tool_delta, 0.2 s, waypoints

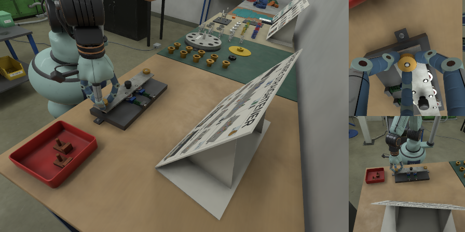R -175 359 419, 0 100 1, -24 -1 97, 27, tips 0 -21 147, 19 11 147, -19 11 147. Base. Camera 423, 8 68 73, 99 -12 0

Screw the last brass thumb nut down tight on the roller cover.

R500500500500500500483t500513493i485492492m516491491 B500500500
